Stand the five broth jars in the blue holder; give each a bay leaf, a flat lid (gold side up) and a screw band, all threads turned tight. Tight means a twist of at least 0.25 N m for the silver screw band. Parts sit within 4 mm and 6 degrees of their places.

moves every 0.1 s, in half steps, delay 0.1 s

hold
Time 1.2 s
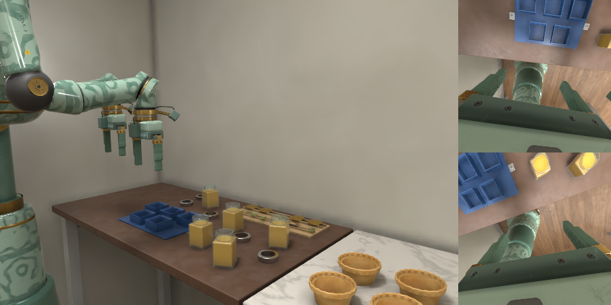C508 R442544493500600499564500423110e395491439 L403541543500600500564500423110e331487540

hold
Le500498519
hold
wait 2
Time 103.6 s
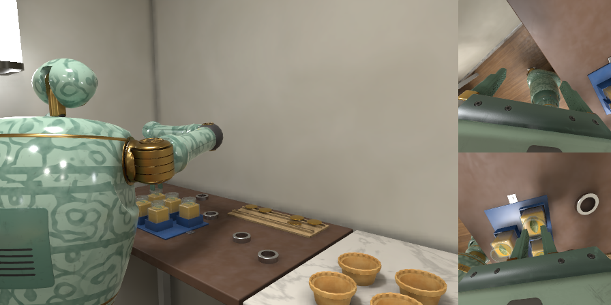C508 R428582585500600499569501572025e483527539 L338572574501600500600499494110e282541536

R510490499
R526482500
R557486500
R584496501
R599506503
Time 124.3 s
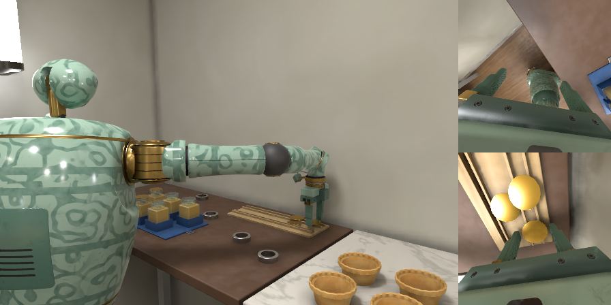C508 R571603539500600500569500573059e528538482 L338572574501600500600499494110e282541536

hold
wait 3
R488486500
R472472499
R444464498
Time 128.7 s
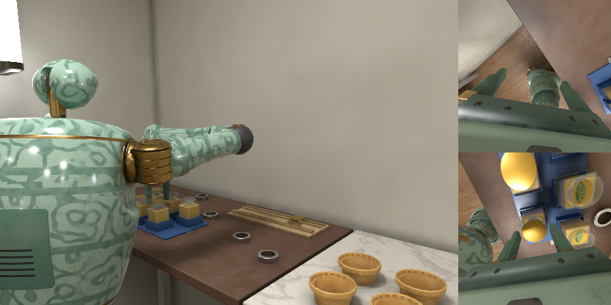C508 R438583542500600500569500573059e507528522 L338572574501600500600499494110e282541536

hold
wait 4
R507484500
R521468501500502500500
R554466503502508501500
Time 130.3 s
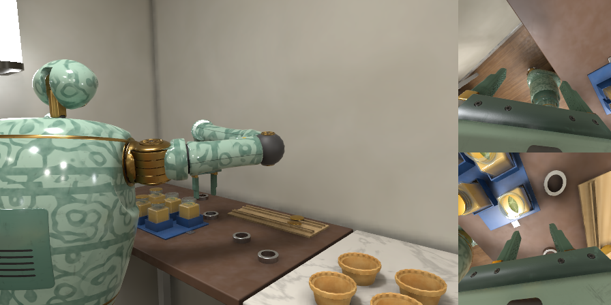C508 R481580545499600500581501558059e526531491 L338572574501600500600499494110e281541536

R612516509501514498500
R612516509501514498500
R614516510501514498500
R614516510501514498500
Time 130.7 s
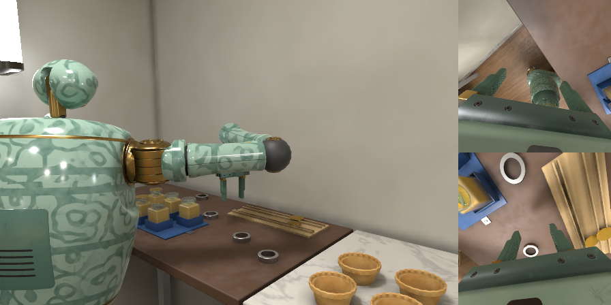C508 R505583547499600500587501550059e529534479 L338572574501600500600499494110e281541536

R614516510499514497500
R614516510499514497500
R614516510501514498500
R611518510501514498500
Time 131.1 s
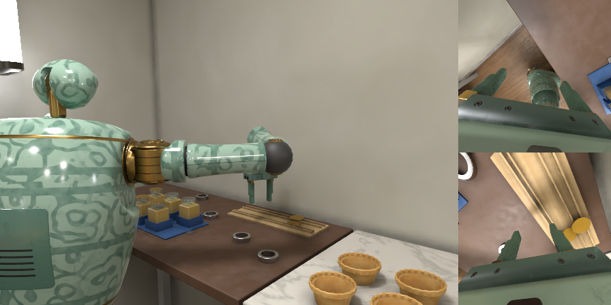C508 R529587548499600500591501541059e529535476 L338572574501600500600499494110e281541536

R611520510501514498500
R605530509499512497500
R596540508499512497500e492502540
R566542508
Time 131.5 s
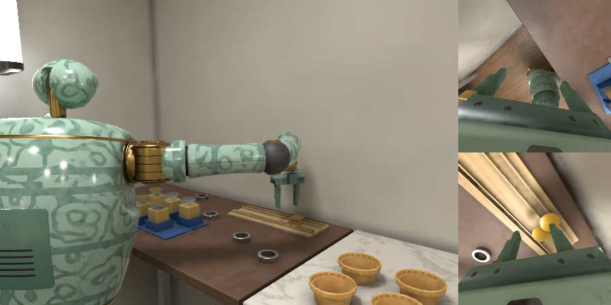C508 R552592550499600499595502532059e529536481 L338572574501600500600499494110e281541536

R535534505502504497500
R512522500
hold
R499500502
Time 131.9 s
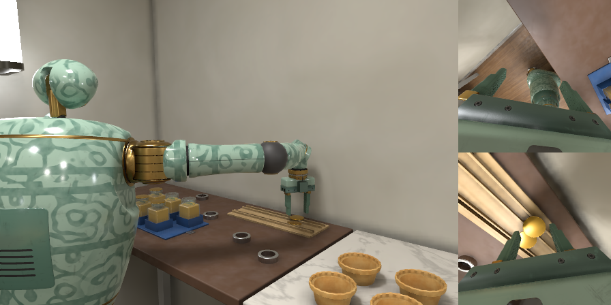C508 R559599550499600500596501529059e528537486 L338572574501600500600499494110e282541536

hold
hold
hold
R500508500
R498516499
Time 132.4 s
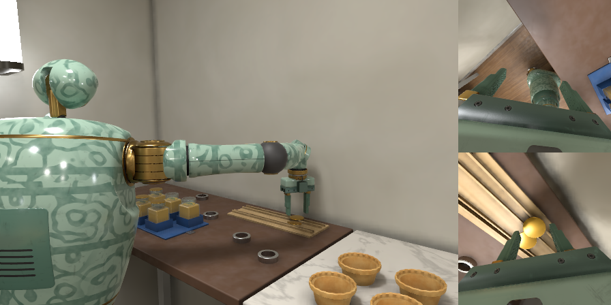C508 R559599551500600500596500529059e528537486 L338572574501600500600499494110e282541536

R498518499
R498516499
R500510500
hold
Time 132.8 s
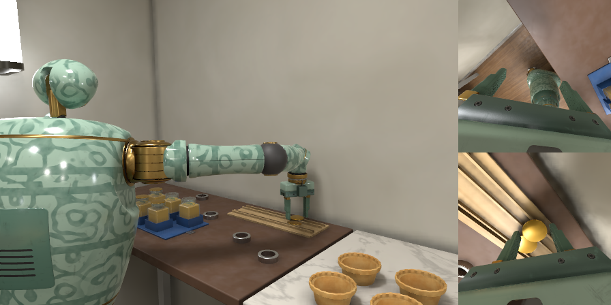C508 R559603551500600500596500529059e527538486 L338572574501600500600499494110e282541536

hold
R498498499500500500489
hold
hold
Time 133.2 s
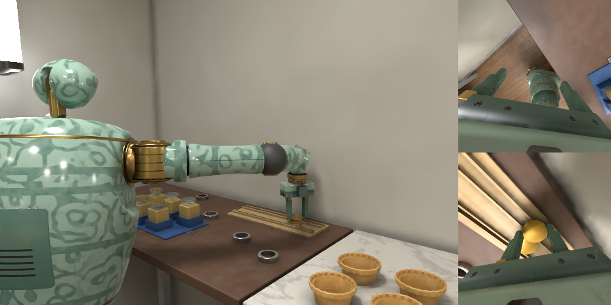C508 R559603551500600500596500529049e527538487 L338572574501600500600499494110e282541536

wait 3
R491486499
R477472500
R447462498
R418458496
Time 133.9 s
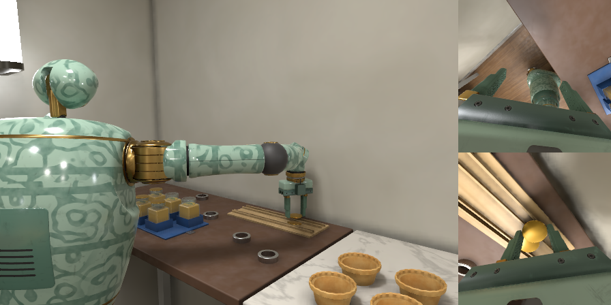C508 R556600551500600500596500529049e528537485 L338572574500600500600500494110e282541536

R401460497
R393464497
R391468498
R391470498
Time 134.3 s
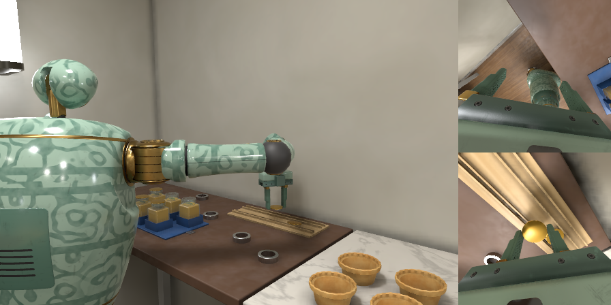C508 R537592551501600500596499529049e529536479 L338572574500600500600500494110e282541536

R391470498
R388470499501500503500
R389470497
R391470498
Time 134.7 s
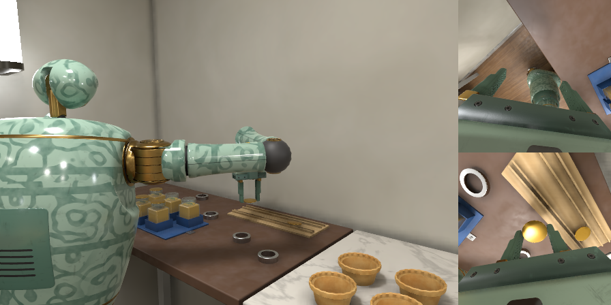C508 R514586551501600501596499529049e529535480 L338572574500600500600500494110e282541536

R391470498e491484541
R388470499e486478553
R391470498
R391474498
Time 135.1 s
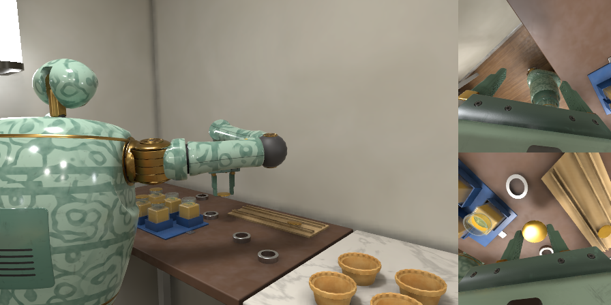C508 R491579551500600501596499529049e527532488 L338572574501600500600499494110e282541536

R391484498
R399496496
R427512497
R461522499
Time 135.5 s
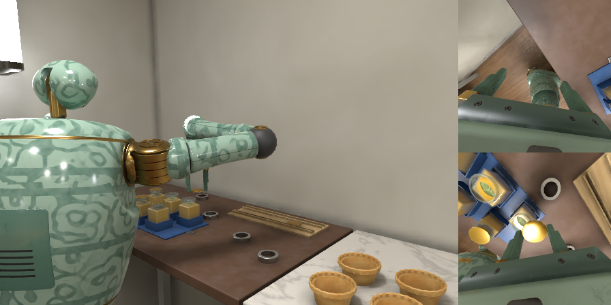C508 R468576551500600501596499529049e521528502 L338572574500600500600500494110e282541536

R487518499
hold
hold
hold
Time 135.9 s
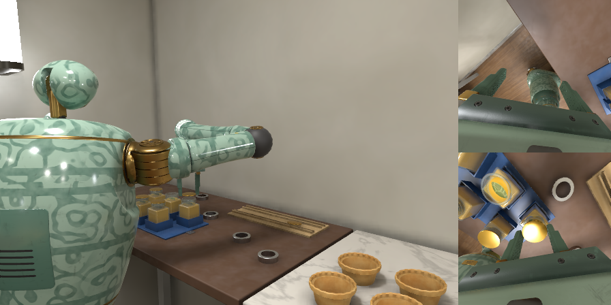C508 R463579551500600500596500529049e520528505 L338572574500600500600500494110e282541536

R500506500
R498514499
R498516499
R498514499500500500511
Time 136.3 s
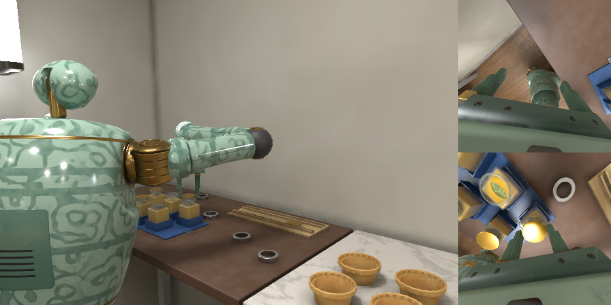C508 R463581551500600500596500529049e520529505 L338572574501600500600499494110e281541536

hold
hold
hold
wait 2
R506484499
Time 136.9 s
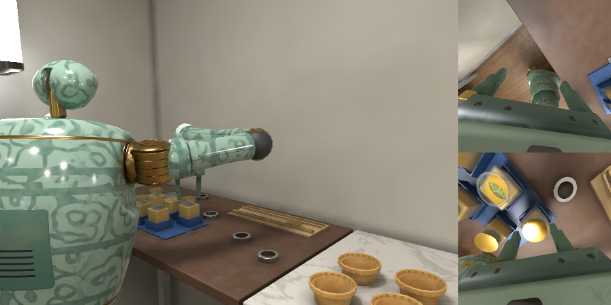C508 R463583551500600500596500529060e520530506 L338572574501600500600499494110e281541536

R513470498499504502500
R543468496499514502500
R576478491496526502500
R596498489495532504500
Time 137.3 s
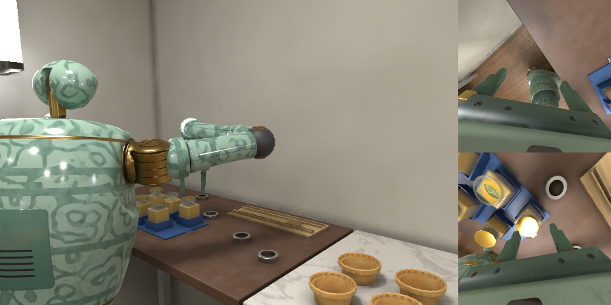C508 R469578550499600500597501522060e521528502 L338572574501600500600499494110e281541536

R603516489493534503500
R606526488494534501500
R606526488494534501500
R605524490494534501500
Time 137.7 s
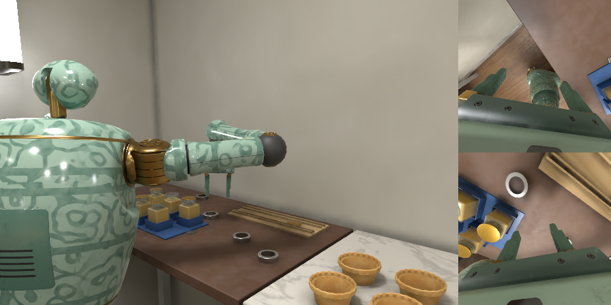C508 R491581548495600496600505497060e527532488 L338572574501600500600499494110e281541536

R605526490493536500500
R605526490493534500500
R606526488493534500500
R606524488494534499500
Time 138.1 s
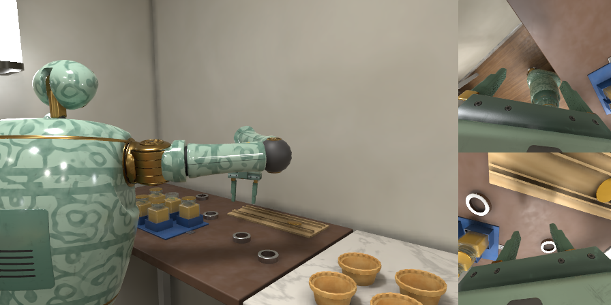C508 R514586545492599493596505472060e529534479 L338572574501600500600499494110e281541536

R605524490494534499500
R604524492494534499500
R604528492492534497500
R600530491492532497500
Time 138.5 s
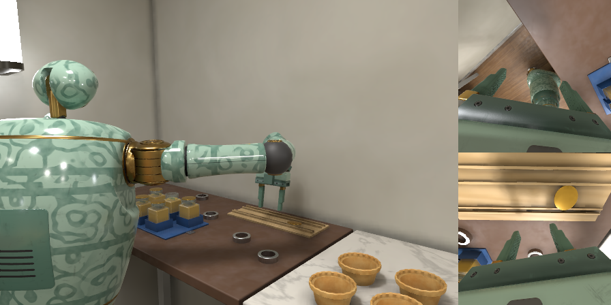C508 R537592543489599490585504448060e529536477 L338572574501600500600499494110e281541536

R592532492492530497500e494500536
R567530495495522497500
R539526498497512498500
R516516501499506497500
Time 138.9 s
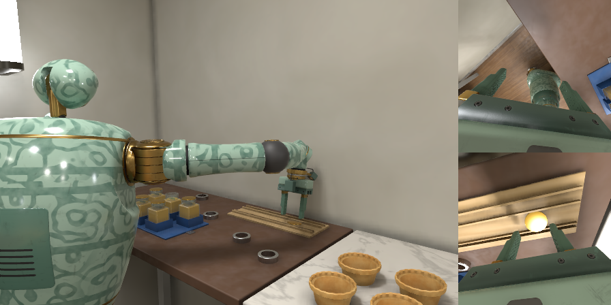C508 R554599541488598487574500433060e528536483 L338572574501600500600499494110e282541536

R503504502501502498500
hold
hold
hold
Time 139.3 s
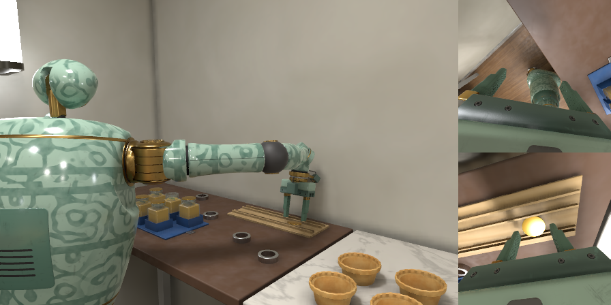C508 R555600541488598487573500431060e528537485 L338572574501600500600499494110e282541536

hold
R499498502
hold
hold
R500500500
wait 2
R500508500
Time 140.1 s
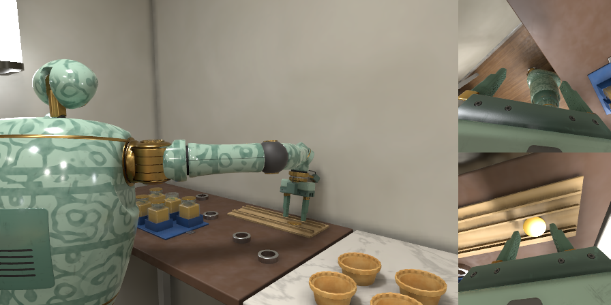C508 R555600541488598487573500431060e528537485 L338572574501600500600499494110e282541536

R503516499502500501500
R501520498
R499518497
hold
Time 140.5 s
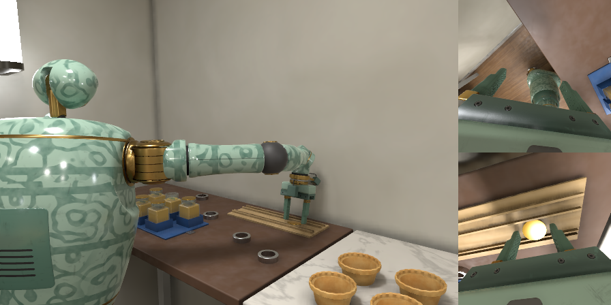C508 R555603541487598487573501431060e528537486 L338572574501600500600499494110e282541536

R498502499
hold
R500500500500500500487
hold
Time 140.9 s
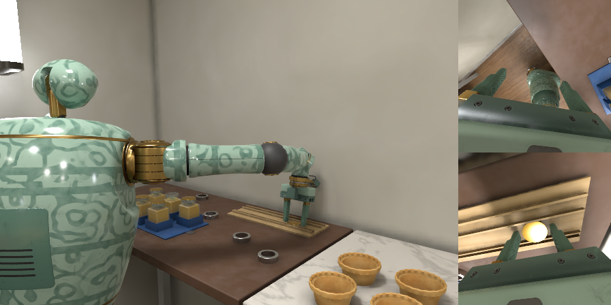C508 R555604541487598487573500431060e528538486 L338572574501600500600499494110e282541536

hold
hold
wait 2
R498484499
R493468500
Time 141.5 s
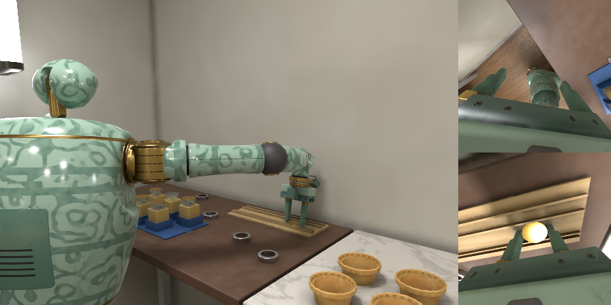C508 R555604541487598487573500431049e528538486 L338572574501600500600499494110e282541536

R468458506502496501500
R440458512503492499500
R416462518504490498500
R402466521504490498500
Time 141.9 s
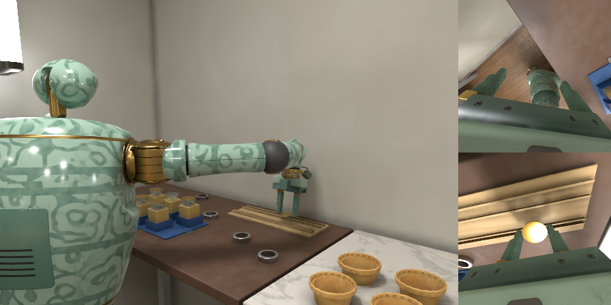C508 R546596544489599488575501434049e528536483 L338572574500600500600500494110e282541536

R396472523504488500500
R394474523504488500500
R395476524504488500500
R394476523503488499500
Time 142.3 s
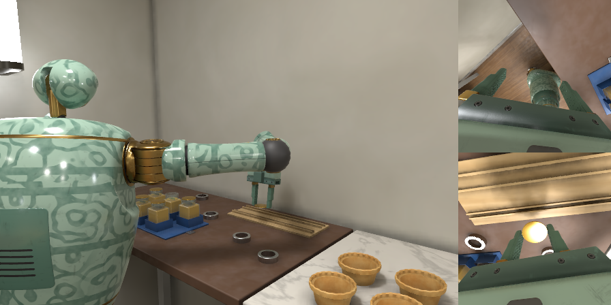C508 R524590549491599491581502441049e529535481 L338572574500600500600500494110e282541536

R394476523504488498500e492486535
R394474523506488499500e490482539
R394474523504488500500
R396476523503488499500
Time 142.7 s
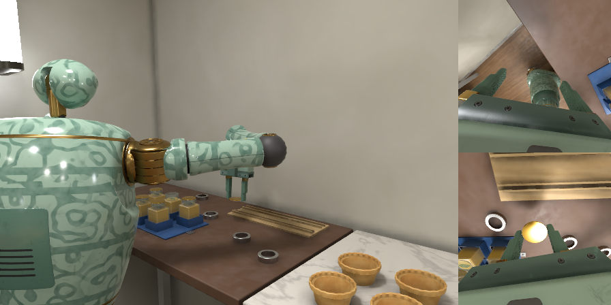C508 R502585554494600494586502449049e527532488 L338572574500600500600500494110e282541536

R396476523504488498500
R395476524506488499500
R395474524506488499500
R396476523504488498500
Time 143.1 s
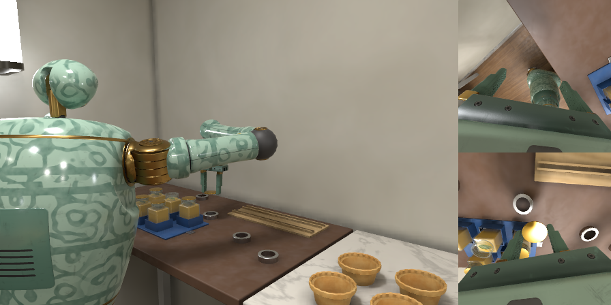C508 R480580560496600496590502456049e523529500 L338572574500600500600500494110e282541536

R396478523504488498500
R395480524504488498500
R399490522504488498500
R406502519503488499500
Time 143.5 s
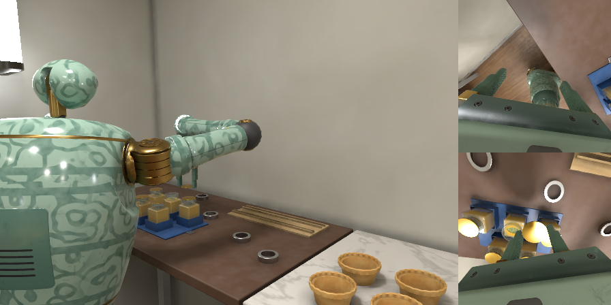C508 R458575565499600498594500465049e513524515 L338572574500600500600500494110e282541536

R432516514503492499500
R467524508503496499500
R490518501
R498506499
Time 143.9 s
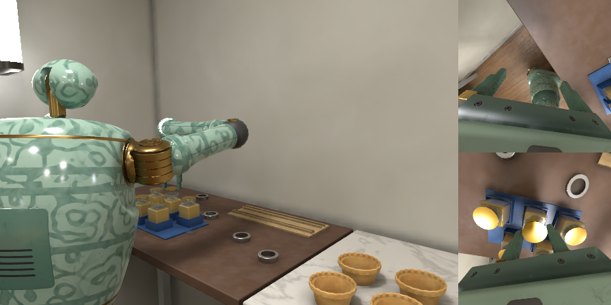C508 R446579568500600500595500469049e504524525 L338572574501600500600499494110e282541536

hold
hold
R500506500501500503500
R501512498
R501514498
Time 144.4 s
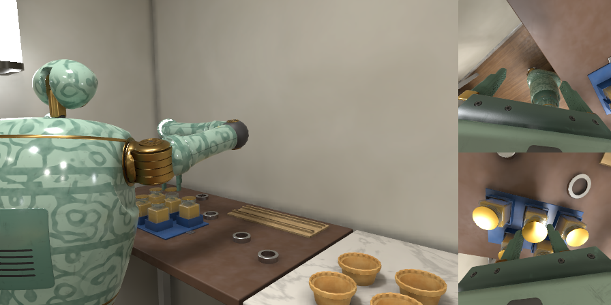C508 R445580568499600500595501470049e504525525 L338572574501600500600499494110e282541536

R501514498500498500510
hold
hold
hold
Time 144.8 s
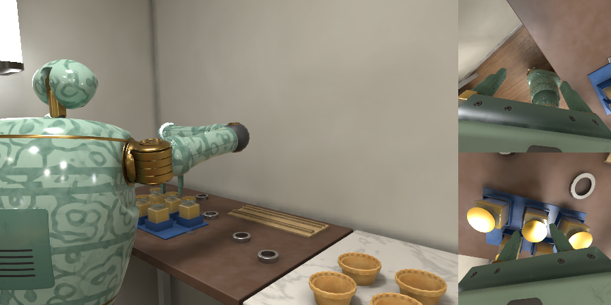C508 R445583568499600500596501470059e504527525 L338572574501600500600499494110e282541536

hold
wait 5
R504486498500494500500
R513472498500482500500
R531466500501454498500
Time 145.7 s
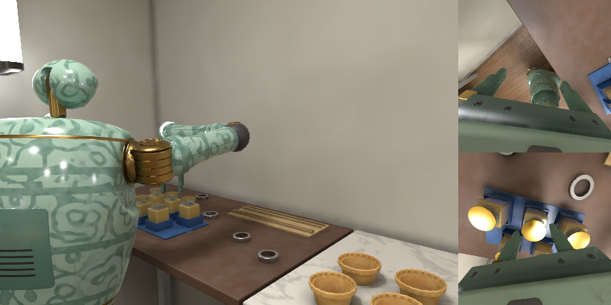C508 R446581568499600500596501474059e504526525 L338572574501600500600499494110e282541536

R547468503501424498500
R556480504500408500500
R559492504500404500513
R560500502500402500500
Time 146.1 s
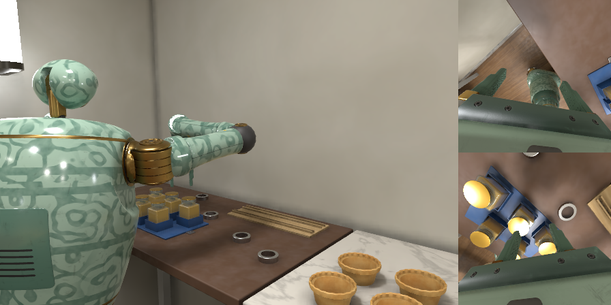C508 R456575569499600500596501529063e509527520 L338572574501600500600499494110e282541536

R562504503501402498500
R561512505501402498500
R561522505501400498500
R559542504501402498500
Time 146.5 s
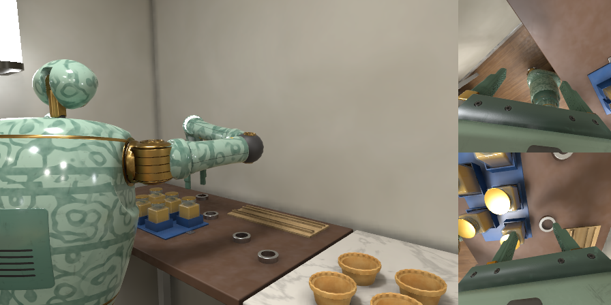C508 R469577569499600500552500585072e514534515 L338572574501600500600499494110e282541536

R557560503501408498500
R544578501500428500500
R528584501500452500500
R513570501501474498500
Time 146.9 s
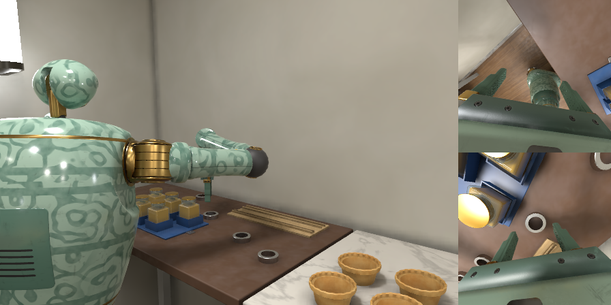C508 R480591570499600500496500600072e517544509 L338572574501600500600499494110e282541536

R504544500503490499500
R501522498
hold
hold
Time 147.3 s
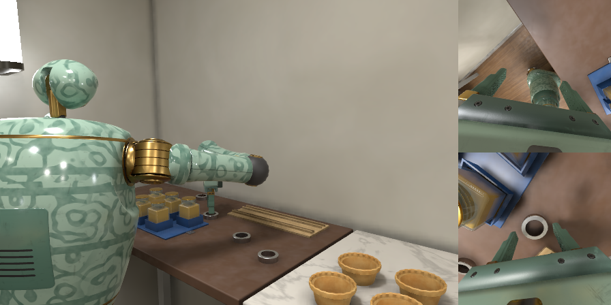C508 R481600570499600500488500599072e517550507 L338572574501600500600499494110e281541536

hold
R498498499
hold
R498498499
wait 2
R498512499
R500524500
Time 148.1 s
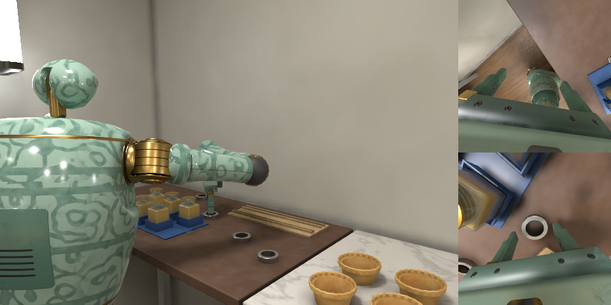C508 R481600570499600501488499599072e517550507 L338572574501600500600499494110e282541536

R500530500
R500528500
R500518500
hold
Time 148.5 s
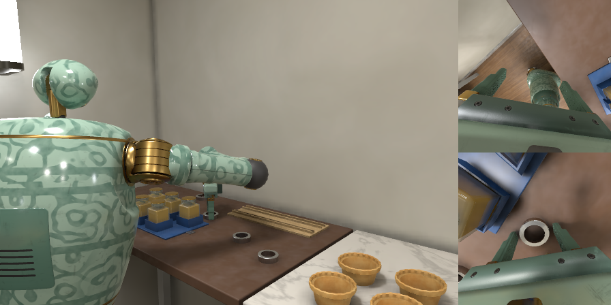C508 R481606570499600500488500599072e517553507 L338572574501600500600499494110e282541536

hold
R501498498500500500460
R501498498500500500460
R500498500500500500460
